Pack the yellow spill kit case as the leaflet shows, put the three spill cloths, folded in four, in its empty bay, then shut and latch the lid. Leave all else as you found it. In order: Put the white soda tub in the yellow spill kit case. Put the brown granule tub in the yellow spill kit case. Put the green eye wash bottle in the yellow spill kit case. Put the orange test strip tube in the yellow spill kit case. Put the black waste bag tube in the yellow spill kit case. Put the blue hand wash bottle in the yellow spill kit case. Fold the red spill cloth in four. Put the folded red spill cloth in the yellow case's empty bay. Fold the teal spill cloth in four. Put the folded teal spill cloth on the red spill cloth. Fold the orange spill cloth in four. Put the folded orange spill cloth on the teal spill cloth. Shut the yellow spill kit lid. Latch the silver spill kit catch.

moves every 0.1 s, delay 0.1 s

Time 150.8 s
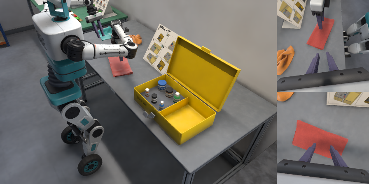C541 R464731613502600502542501409062e487671540 L427709656530591470428500430031e332653681

R501514512499516501500e493502511
R501521508500509501500e494507507
R500526505500503500500e494513503
R500525503e495513501
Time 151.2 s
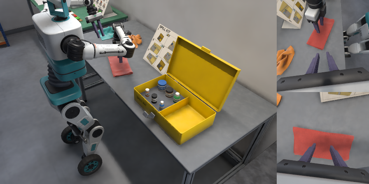C541 R465739617500600500525500403062e483673545 L427709656530591470428500430031e332653681

R500520501 L500500500
R500513500
R500507500
hold
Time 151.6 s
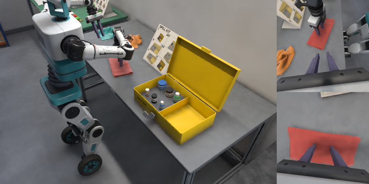C541 R465746618500600500524500403062e482677545 L427709656530591470428500430031e332653681

hold
hold
R500501500500500501495
hold
R500502500500500500500
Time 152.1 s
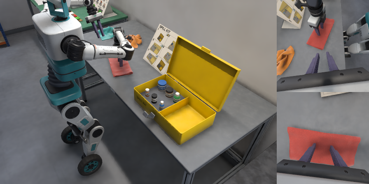C541 R465747618500600500524500403059e482677545 L427709656530591470428500430031e332653681

hold
R500501499500500500494
hold
hold
